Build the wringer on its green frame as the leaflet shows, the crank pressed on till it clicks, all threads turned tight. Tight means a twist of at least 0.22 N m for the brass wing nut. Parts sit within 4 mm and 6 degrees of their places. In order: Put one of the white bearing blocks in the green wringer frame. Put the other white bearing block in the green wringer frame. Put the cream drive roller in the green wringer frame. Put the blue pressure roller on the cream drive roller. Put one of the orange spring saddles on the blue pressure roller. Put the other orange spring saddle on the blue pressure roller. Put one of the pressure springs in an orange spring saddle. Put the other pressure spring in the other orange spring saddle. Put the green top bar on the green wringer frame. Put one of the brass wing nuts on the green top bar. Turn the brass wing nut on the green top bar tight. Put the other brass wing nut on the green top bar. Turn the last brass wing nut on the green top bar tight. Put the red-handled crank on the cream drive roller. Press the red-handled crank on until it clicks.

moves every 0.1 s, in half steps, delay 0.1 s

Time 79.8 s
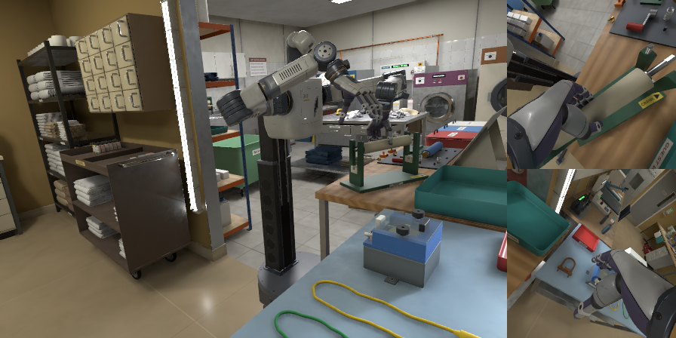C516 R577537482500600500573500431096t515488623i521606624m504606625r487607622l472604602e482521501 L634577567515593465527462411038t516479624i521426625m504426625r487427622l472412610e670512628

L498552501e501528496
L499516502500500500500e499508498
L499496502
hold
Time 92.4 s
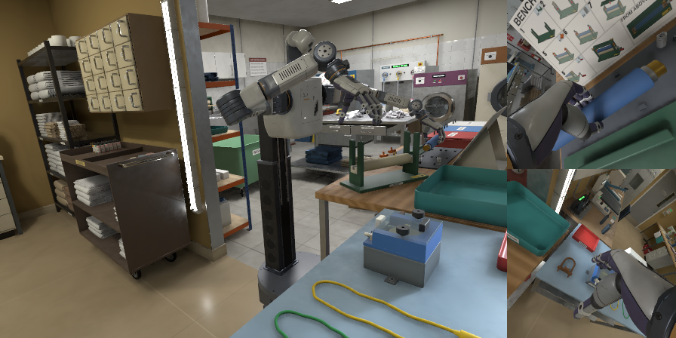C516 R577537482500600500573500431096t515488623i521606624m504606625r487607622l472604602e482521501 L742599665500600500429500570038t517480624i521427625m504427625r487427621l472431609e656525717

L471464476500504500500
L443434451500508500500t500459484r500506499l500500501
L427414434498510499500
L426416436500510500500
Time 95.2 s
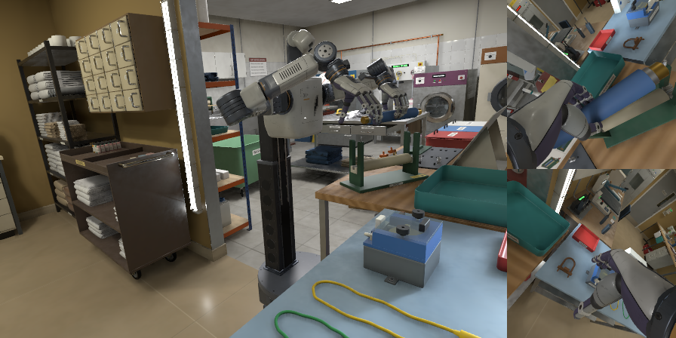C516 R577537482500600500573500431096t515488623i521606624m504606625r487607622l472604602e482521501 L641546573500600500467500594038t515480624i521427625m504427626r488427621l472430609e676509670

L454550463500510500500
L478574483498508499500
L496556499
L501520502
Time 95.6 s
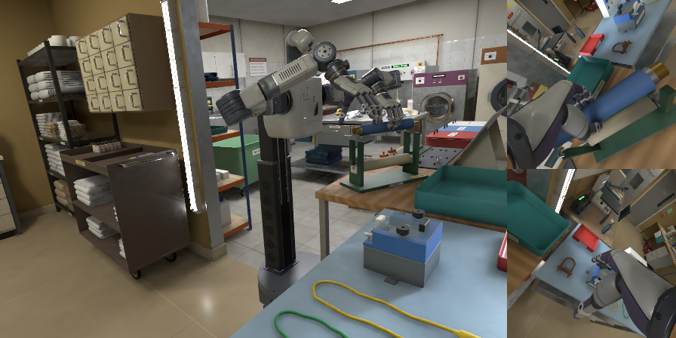C516 R577537481500600500573500431096t515488623i521606624m504606625r487607622l472604602e482521501 L633558565501600500472500596038t515480624i521427625m504427626r488427621l472430609e676512656

hold
Lr501506499l501502500
hold
hold
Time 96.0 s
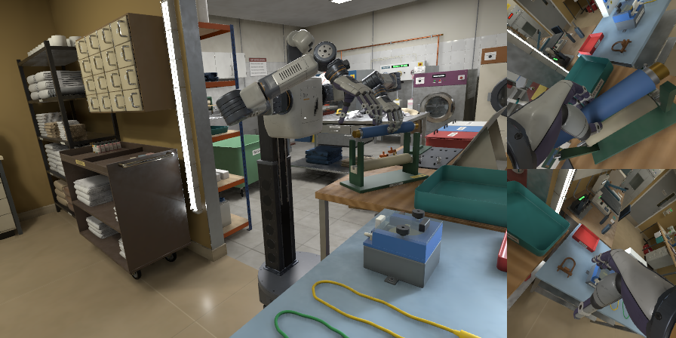C516 R577537482500600500573500431096t515488623i521606624m504606625r487607622l472604602e482521501 L633559566501600500472500596038t515480624i521427625m504427626r488426621l472430609e677514656

L498502501500496500500
L496510501500494500500
L494514500500494500500
L496510501500496500500e499500496
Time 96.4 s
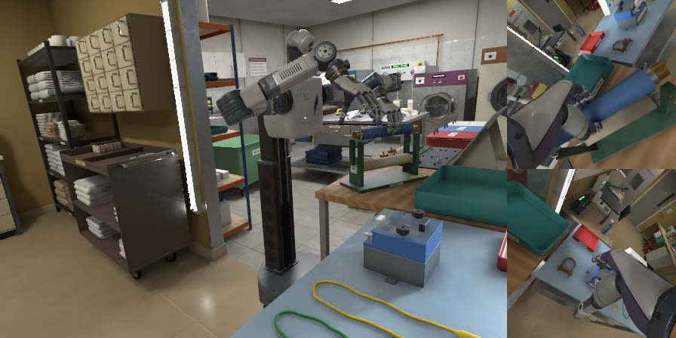C516 R577537482500600500573500431096t515488623i521606624m504606625r487607622l472604602e482521501 L633561566500600500470500595038t514480624i521427625m504427626r488426621l473430609e677515656

L498508501e499498498
L499510502e500502500
L499522502e500510500
L499536502
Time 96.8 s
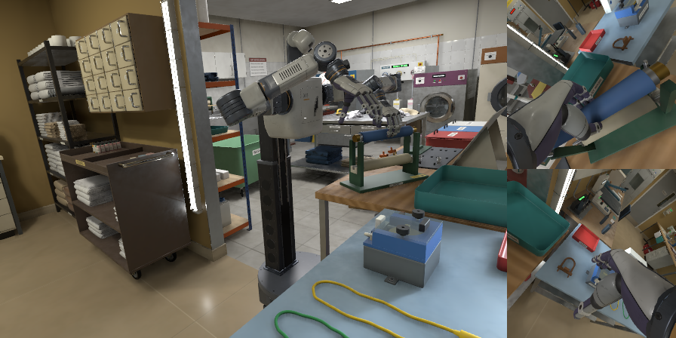C516 R577537482500600500573500431096t515488623i521606624m504606625r487607622l472604602e482521501 L632564566500600500469500595038t514480624i521427625m504427626r488426621l473430609e677516655

L499548502t502460485r500506498l500502500
L500552500500500500500
L499558502
L498552499
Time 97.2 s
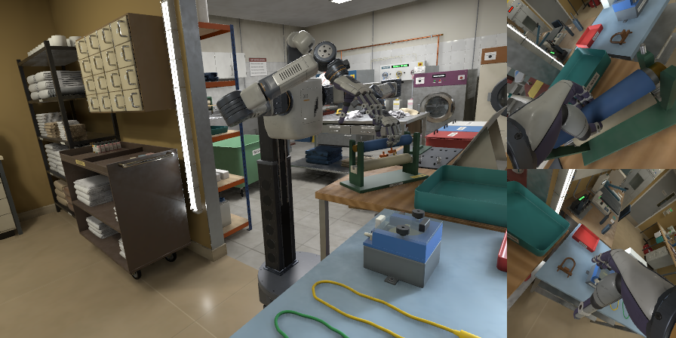C516 R577537482500600500573500431096t515488623i521606624m504606625r487607622l472604602e482521501 L632575566500600500469500595038t515480624i521427625m504427626r488427621l472430609e677521655

L498538501
L498520499
L500506500
hold
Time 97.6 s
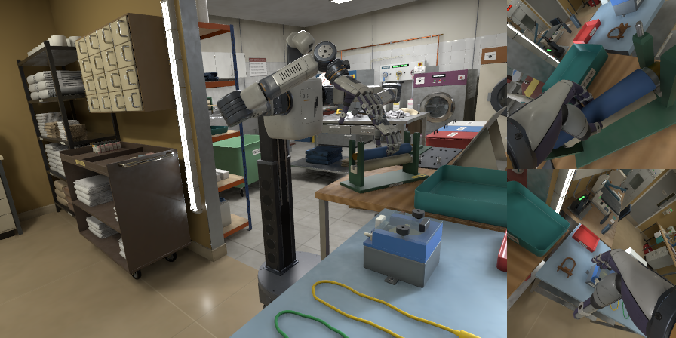C516 R577537482500600500573500431096t515488623i521606624m504606625r487607622l472604602e482521501 L632583566500600500469500595038t515480624i521427625m504427626r488427621l472430609e677527655

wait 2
L498498501t500468490i500517496m500509497r500504499
Lt500489498i500506499m500503499r500501500l500501500
Lt500501500i500499500m500499500r500499500l500499500
Lt500503500i500497500m500497500r500497500l500496500
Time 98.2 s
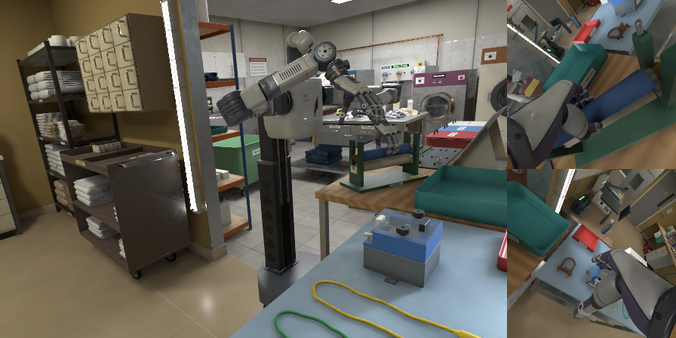C516 R577537482500600500573500431096t515488623i521606624m504606625r487607622l472604602e482521501 L632583566500600500469500595039t515481624i521427625m504427626r487426621l472430609e677528655

Lt500504500i500495500m500495500r500495500l500494500
Lt500511500i500487500m500488500r500488500l500486500
Lt500508500i500490500m500492500r500493500
Lt500504500i500497500m500496500l500492500
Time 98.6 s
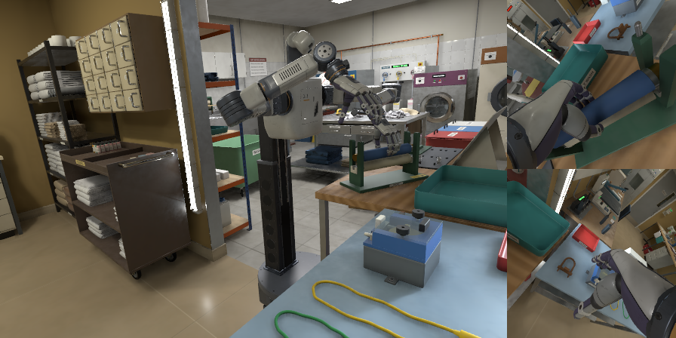C516 R577537482500600500573500431096t515488623i521606624m504606625r487607622l472604602e482521501 L632583566500600500469500595052t515487624i521420626m504420626r487420621l472423609e677527655

L500500500l500497500
L500488500t500499500
L502472501t500499500e500474500
L504450501
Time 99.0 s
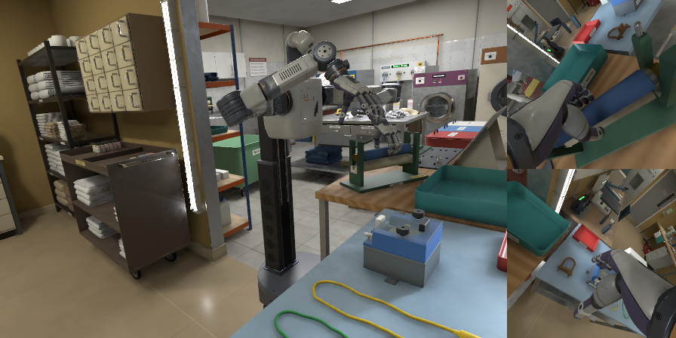C516 R577537482500600500573500431096t515488623i521606624m504606625r487607622l472604602e482521501 L632582566500600500469500595060t515491624i521417626m504416626r487416621l472414609e677527655

L511436507499496502500
L533436522498490508500
L560438537496486513500
L580442547493482517500
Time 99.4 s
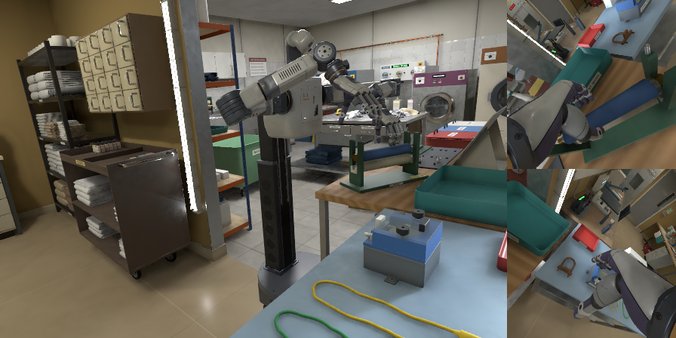C516 R576537482500600500573500431096t515488623i521606624m504606625r487607622l472604602e482521501 L635571567498600499466500594059t515490624i521417626m504416626r487416621l472414609e677520659

L585446552491480516500
L583446552491480516500
L583446552491480516500e475490597
L584446550492480514500e474492588
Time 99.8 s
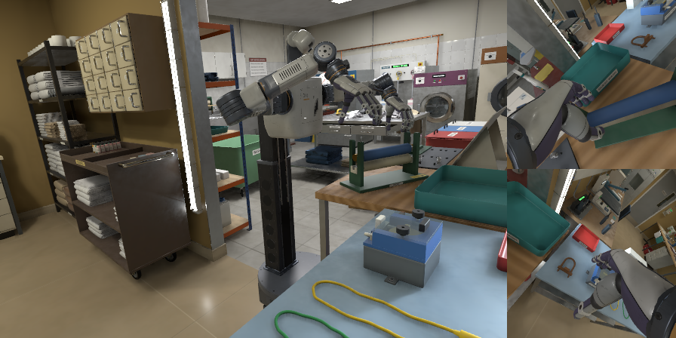C516 R577537482500600500573500431096t515488623i521606624m504606625r487607622l472604602e482521501 L651559578487599493454501589059t515490624i521417626m504416626r487416621l472414609e675518681

L578450548492480514500e473494576
L551468533
L520488512
L502500499500500500500
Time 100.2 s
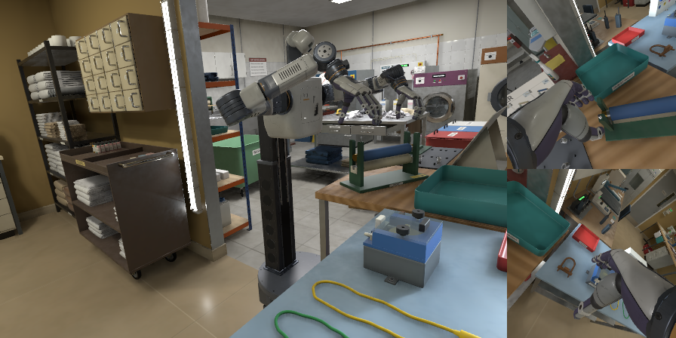C516 R577537482500600500573500431096t515488623i521606624m504606625r487607622l472604602e482521501 L665550587479597485443500582059t515490624i521417626m504416626r487416621l472414609e670517696

hold
hold
Le502508494
Le504522493
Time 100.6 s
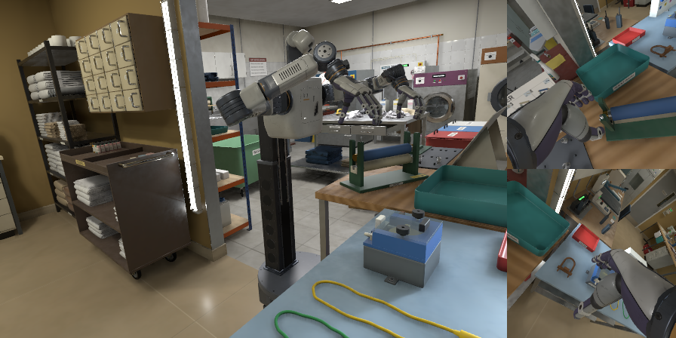C516 R577537482500600500573500431096t515488623i521606624m504606625r487607622l472604602e482521501 L665550586479597485443500582059t515490624i521417626m504416626r487416621l472414609e669517696

Le507534491
Re501500498 Le505540491
Le503542488
Le503546488
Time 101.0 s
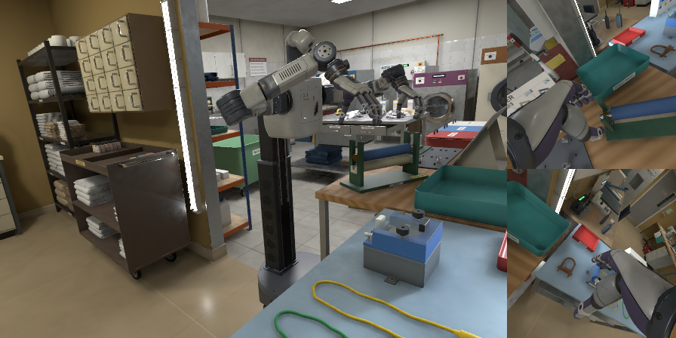C516 R577537482500600500573500431096t515488623i521606624m504606625r487607622l472604602e482521501 L665550586479597485443500582059t515490624i521417626m504416626r487416621l472414609e670523695

Le502544484
L498500499e501546480
Le501550482
Le499558473
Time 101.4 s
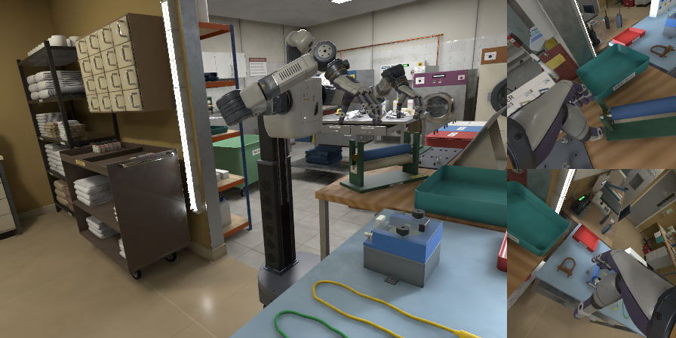C516 R577537482500600500573500431096t515488623i521606624m504606625r487607622l472604602e482521501 L665549587479597485443500582059t515490624i521417626m504416626r487416621l472414609e671532692

Le498560470
Le495562465
Le492564461
Le490568454
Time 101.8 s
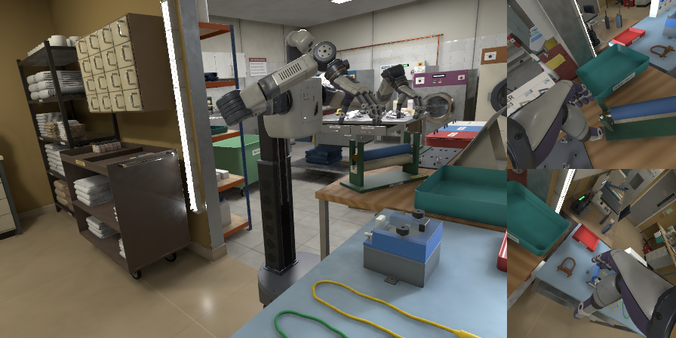C516 R577537482500600500573500431096t515488623i521606624m504606625r487607622l472604602e482521501 L665550586479597485443500582059t515490624i521417626m504416626r487416621l472414609e670544686

Le486570444
Le483568441
Le482558445
hold
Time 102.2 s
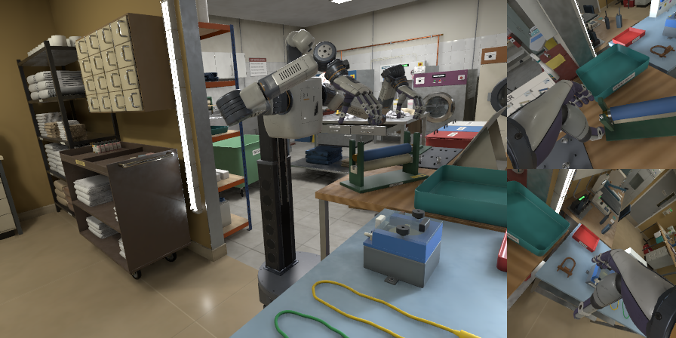C516 R577537482500600500573500431096t515488623i521606624m504606625r487607622l472604602e482521501 L665549587479597485443500582059t515490624i521417626m504416626r487416621l472414609e668558676

hold
hold
hold
Lt500502500i500497500m500506498r500501500
Lt500509501i498489501m500519489r500515496l500505501
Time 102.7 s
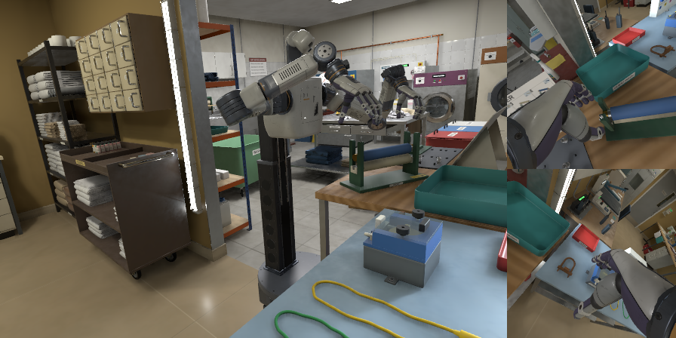C516 R577537482500600500573500431096t515488623i521606624m504606625r487607622l472604602e482521501 L665550587479597485443500582059t515490624i521417626m504416626r487416621l472414609e666562672

Lt500516500i496482500m501537468r501534480l504528494
Lt500518499i495482498m502532460r503540456l507547472
Lt500513498m502518463r503526453l505538455
Lm501505480l502516459
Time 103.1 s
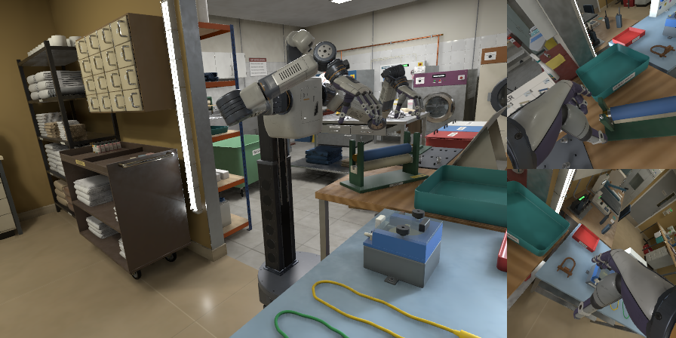C516 R577537482500600500573500431096t515488623i521606624m504606625r487607622l472604602e482521501 L665550586479597485443500582065t515505625i517399625m505452596r488452599l476445602e666562672

hold
Lm500500497r500499496
L502504507499498502500t500495501i499505501r500500498l501500497
L511520542494486507500t500489501i499512501
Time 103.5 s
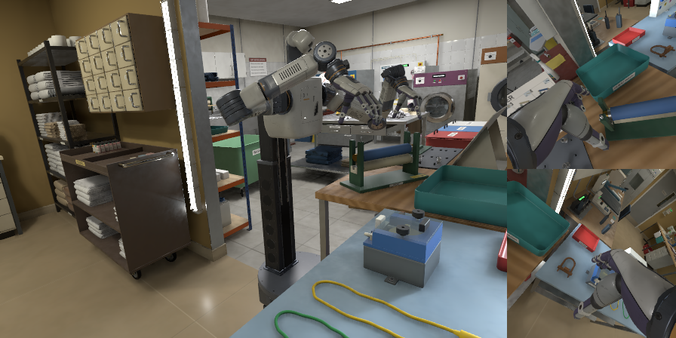C516 R577537482500600500573500431096t515488623i521606624m504606625r487607622l472604602e482521501 L665550586479597485443500582071t515512623i515396624m506457575r490460568l478461561e666562672

L521536581489474511500t500485501i500512500e455532610
L527546605486468515500t500487500e431542630
L527546607484470514500t500488500i500508499e410560608
L525548604484470514500t500487500i500513500e393572587
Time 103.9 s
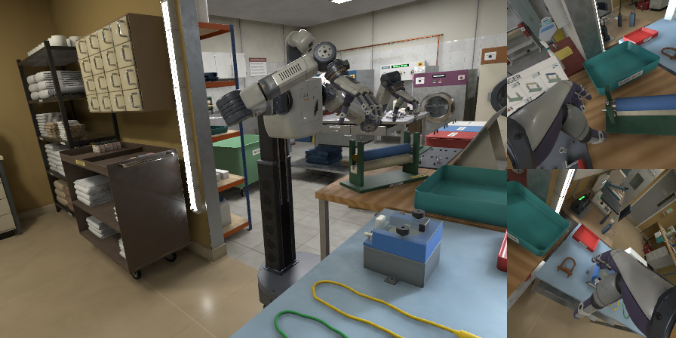C516 R577537482500600500573500431096t515488623i521606624m504606625r487607622l472604602e482521501 L669555599476594476432501573049t515497624i515410625m506456574r490460566l479461560e658567689

L525552604484468514500t500488500i500513500e378578568
L527552605482466512500t501491500i501509500m500500499r500500499e372574550
L528552609483466510500t501500500i500503500m500500499e369570532
L527552611481468509500t500499500m500500501
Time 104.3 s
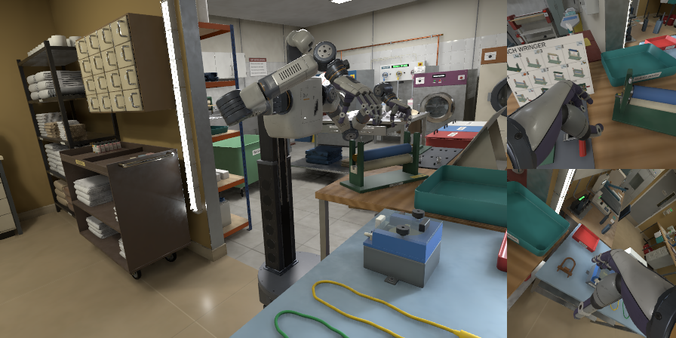C516 R577537482500600500573500431096t515488623i521606624m504606625r487607622l472604602e482521501 L674565620475587458417503556028t515483624i515424625m506456574r490460566l479461560e635582704

L526552609481468509500t500487498i501515498m500500499r500499499l500499499
L524554608481466509500t500498500i500501500m500500501r500500501l500499500
L523554606479466507500t500501500i500497500r500500501
L525554606478468504500i499492501m500500501l500500501
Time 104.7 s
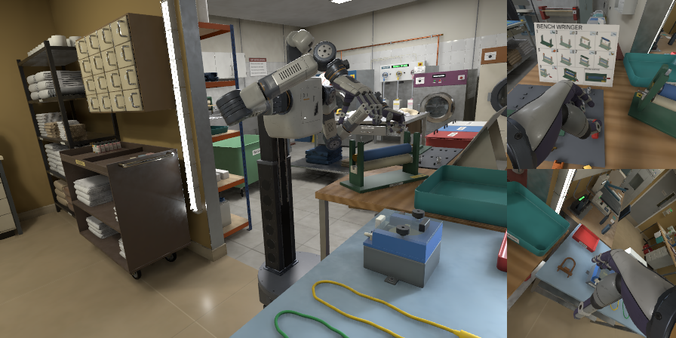C516 R577537482500600500573500431096t515488623i521606624m504606625r487607622l472604602e482521501 L679574641481579442406504535016t515476624i516433625m506457574r490460565l479461559e610592706

L525554606479468502500
L525552606479468502500
L523552604479468500500
L521550603479468500500e463514469
